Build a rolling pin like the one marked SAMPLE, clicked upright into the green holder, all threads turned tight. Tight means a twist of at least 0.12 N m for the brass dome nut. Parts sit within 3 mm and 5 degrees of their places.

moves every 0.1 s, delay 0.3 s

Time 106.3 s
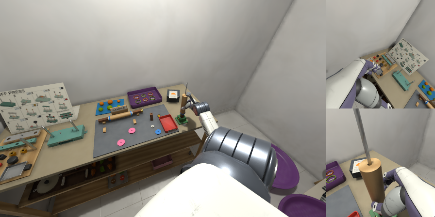C542 R536643413446574540557498582032t516521625i524567625m506567625r490543556l478542551e569629295 L357565255517558580598482492096t515512623i521394624m504394625r487393622l472396602e389596162 E451542

Rt500487500i500515500m500516500r500498503l500499504
Rt500492500i500513500m500514500r500497504l500499503
Rm500509500r500498506l501498506
Rl500499503
Rt499501500l500500503
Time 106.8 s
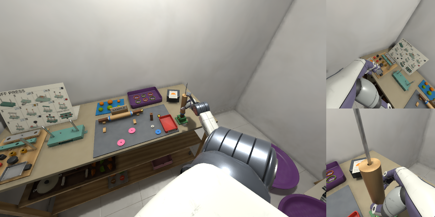C542 R536643413446574540557498582041t516516625i524572625m506572626r490543556l478542551e569629295 L357565255517558580598482492096t515512623i521394624m504394625r487393622l472396602e389596162 E451542

Rr500500502l500500502
Rr500500502
Rr500500502
Rr500500502l501500501
hold
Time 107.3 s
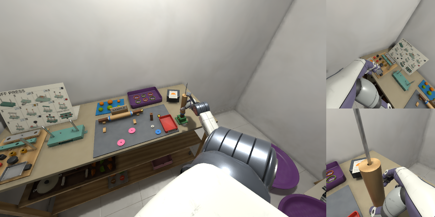C542 R536643413446574540557498582059t515510625i524583625m506584626r490540564l478540558e569629295 L357565255517558580598482492096t515512623i521394624m504394625r487393622l472396602e389596162 E451542

R501500499
R503499498
R507498495
R513497490
R519496486
R521495484
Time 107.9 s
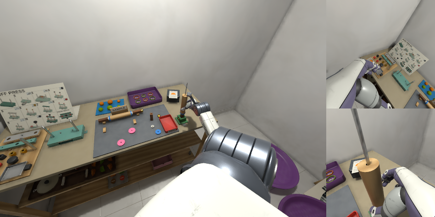C542 R536643413446574540557498582059t515510625i524583625m506584626r490540566l479540559e570629295 L357565255517558580598482492096t515512623i521394624m504394625r487393622l472396602e389596162 E451542

R520494485
R515496489
R509498494
R504500497e507496497
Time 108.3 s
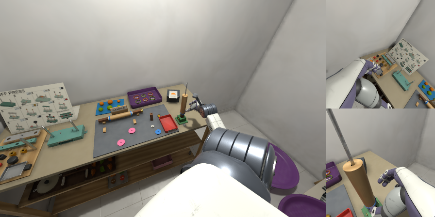C542 R543641408446574540557498582059t515510625i524583625m506584626r490540566l479540559e574627289 L357565255517558580598482492096t515512623i521394624m504394625r487393622l472396602e389596162 E451542

Re505497500
hold
hold
Rt500499500i499501500m500499499
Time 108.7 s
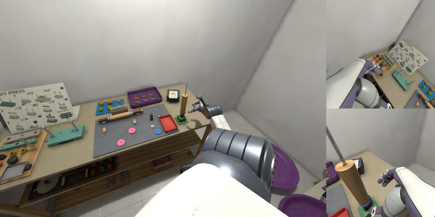C542 R548640404446574540557498582059t515510625i524583625m506584626r490540566l479540559e578626286 L357565255517558580598482492096t515512623i521394624m504394625r487393622l472396602e389596162 E451542

Rt500495500i497507501m500488496
Rt500487501i495515501m499470480
Rt500481499i493518499m500465462
Rt500484498i494513497m501476460
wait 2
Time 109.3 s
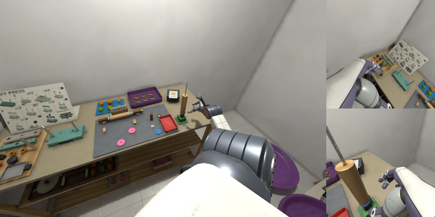C542 R548640404446574540557498582060t515507625i522589626m506575622r490540566l479540559e578625286 L357565255517558580598482492096t515512623i521394624m504394625r487393622l472396602e389596162 E451542

Rm500499494
hold
Rm500500497
hold
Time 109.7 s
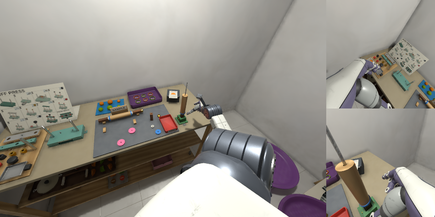C542 R548640404446574540557498582071t515489623i515605624m506544579r490540566l479540559e578625286 L357565255517558580598482492096t515512623i521394624m504394625r487393622l472396602e389596162 E451542

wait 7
R499500500500499500500t501502501i500499501
R497500497500498498500t501515501i500488501
R495500492499497497500t500516500i500489501
R490499485499493495500t500512501i500486495
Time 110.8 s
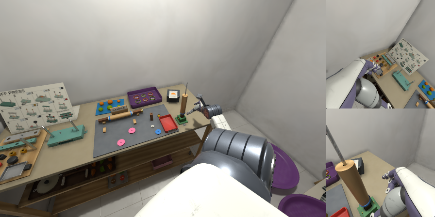C542 R548640404445574540557498582071t515488623i515605624m506543574r490540566l479540559e578625286 L357565255517558580598482492096t515512623i521394624m504394625r487393622l472396602e389596162 E451542

R485499478499490492500t500505500i500487487
R481500473499488490500i501488483
R479501472498486489500t500499497i500497492
R477502474498485489500t500504494i500498495
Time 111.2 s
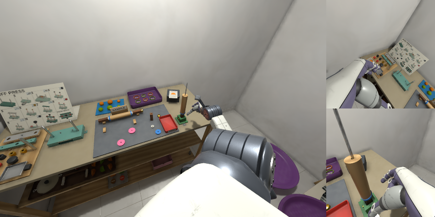C542 R545640399447577535550495586046t515505627i515587622m506543574r490540566l479540559e580624284 L357565255517558580598482492096t515512623i521394624m504394625r487393622l472396602e389596162 E451542

R476504477498486489500t501510486
R475507481498486489500t501510490i500498500
R473509484498486489500t500505501i501495499m500500498r500500499l500500499
R472512487498486489500t499498501i500500499m500501500r500500501l500499501e506492514
